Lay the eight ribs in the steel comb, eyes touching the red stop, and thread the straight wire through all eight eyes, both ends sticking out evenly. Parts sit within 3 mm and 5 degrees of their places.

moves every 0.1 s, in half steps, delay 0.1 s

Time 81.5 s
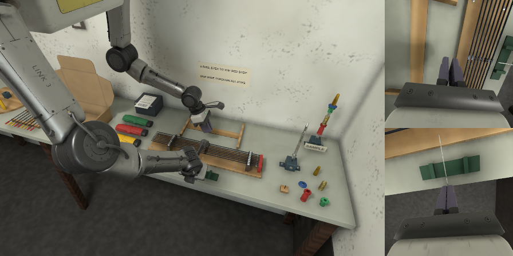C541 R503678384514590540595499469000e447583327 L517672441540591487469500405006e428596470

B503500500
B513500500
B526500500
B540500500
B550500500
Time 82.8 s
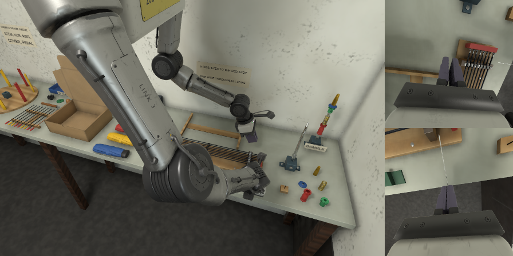C541 R553678367514590540595499469000e496583311 L567671424540590486469500405006e477596453

hold
hold
hold
hold
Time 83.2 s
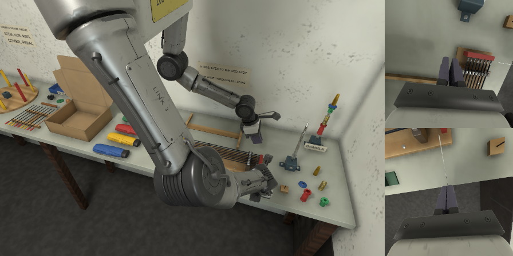C541 R555678366514590540595500469000e499583310 L570672423540591487469500405006e481596452

hold
hold
hold
R504500512
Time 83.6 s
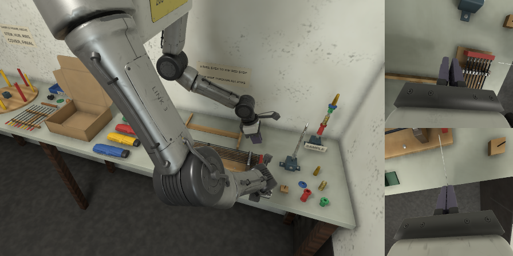C541 R555678366514590540595500469000e499583310 L570672423540591486469500405006e480596452

R508500521
R507500523
R505500515
hold
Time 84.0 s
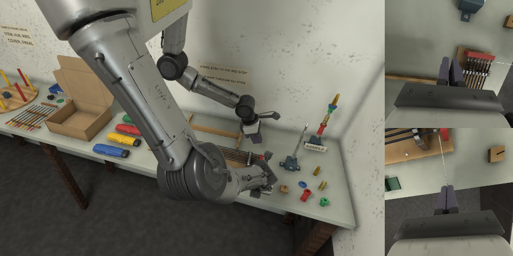C541 R557678370514590540595499469000e500584313 L570672423540591487469500405006e481596452

R501500502
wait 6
R501500502
R503500505
R502500508
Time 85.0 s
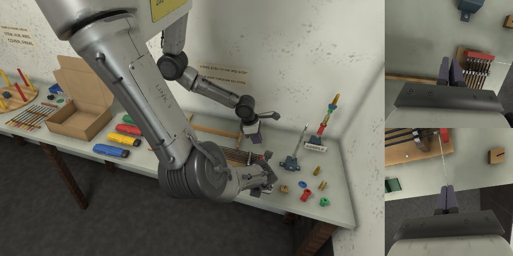C541 R557678370514590540595499469000e501584314 L570672423540591486469500405006e481596452

R502500508
R502502508
hold
R501500502
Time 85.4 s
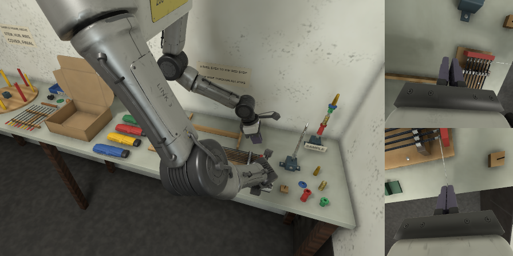C541 R557678372514590540595500469000e501584315 L570672423540591486469500405006e481596452

hold
hold
R504498507
R505498515
R508498521
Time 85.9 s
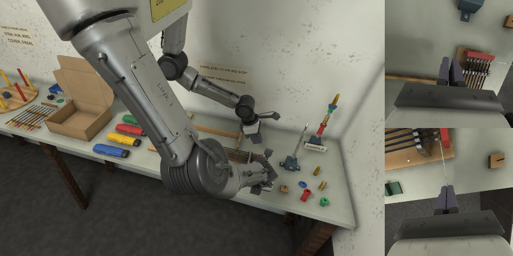C541 R558678373514590540595500469000e502584316 L570672423540591486469500405006e481596452

R508500521
R506500517
R504500518
R505500520
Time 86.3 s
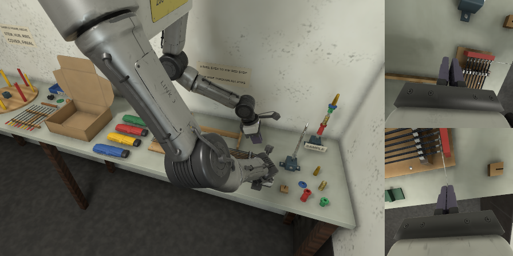C541 R559678377514590540595500469000e503584319 L570672423540591487469500405006e481596452

R507500519
R507500519
R507498519
R506500517
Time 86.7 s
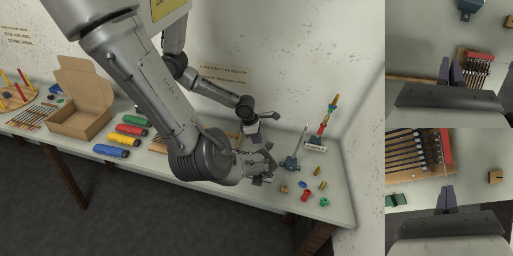C541 R561678382514590540595500469000e505584324 L570672423540591487469500405006e481596452

R507500519
R507500519
R506500517
R505500520
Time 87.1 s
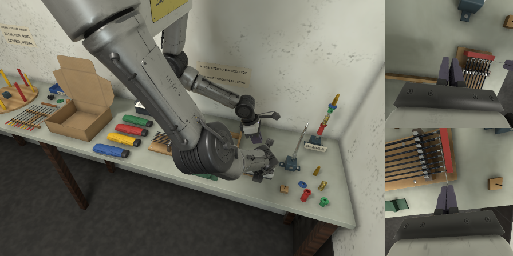C541 R562678385514590540595500469000e506584328 L570672423540591487469500405006e481596452

R506500517
R505500520
R507500519
R507500519
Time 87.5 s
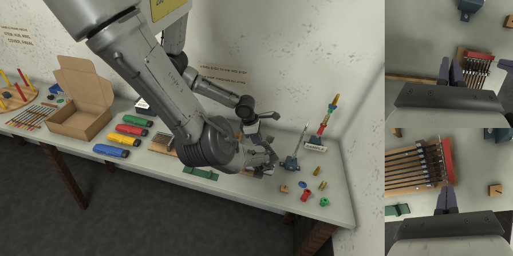C541 R563678389514590540595500469000e507584332 L570672423540591487469500405006e481596452

R506498517
R505500511
R503500505
R502500504
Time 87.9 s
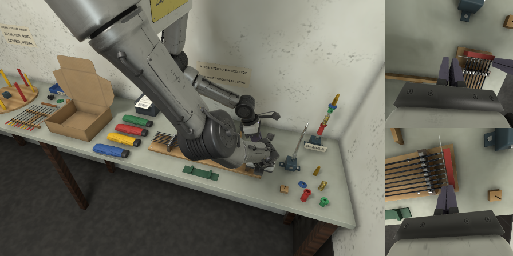C541 R564678393514590540595499469000e508583336 L570672423540591486469500405006e481596452

hold
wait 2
R499500498500500500513
hold
hold
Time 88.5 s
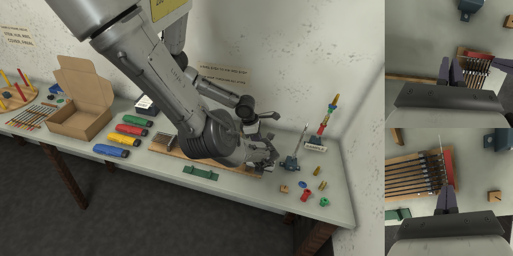C541 R565678393514590540595499469000e509583337 L570672423540591486469500405006e481596452

hold
hold
hold
R501498497 L498498501
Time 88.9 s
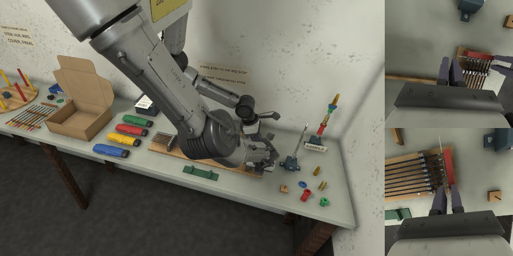C541 R564678393514590540595499469013e508583337 L570672423540591486469500405006e481596452

R498492492 L495494503
R493482481 L488490504
R490472471 L482484504
R489466465e493496428 L476480505
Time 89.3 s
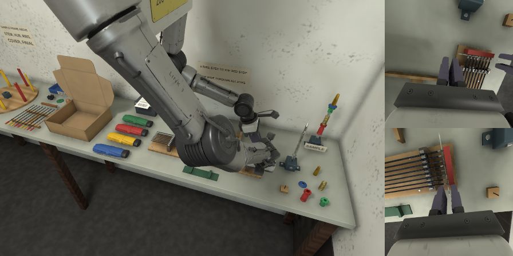C541 R564675390514590540595499469013e508583332 L568670424540591487469500405006e479595453

R488462466e493492428 L475478508
R488462470 L475478508
R492464479 L476478510
R496470488 L479482508
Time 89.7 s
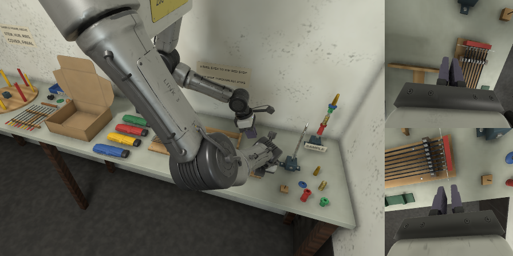C541 R561667383514591540595499469013e506582317 L563665426540591486468500405006e472594455

R500478496 L487488506
R502488499 L492494502
hold
hold
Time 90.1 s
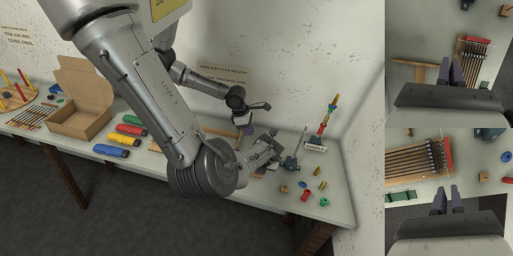C541 R561663382514590540595499469013e505581312 L560663427540591486469500405006e468593456

R500500500
hold
hold
hold
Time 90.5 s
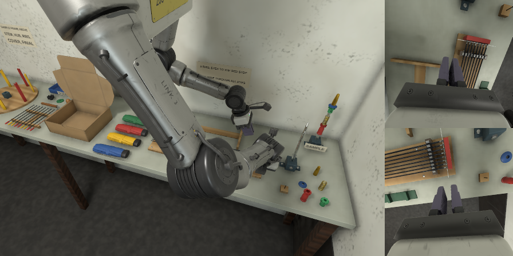C541 R561663382514590540595500469013e505581312 L560663427540591486469500405006e468593456

hold
hold
hold
hold
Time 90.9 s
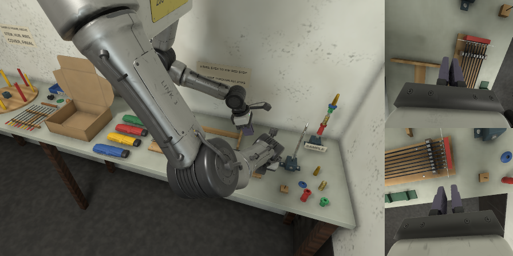C541 R561663382514590540595500469013e505581312 L560663427540591486469500405006e468593456

done
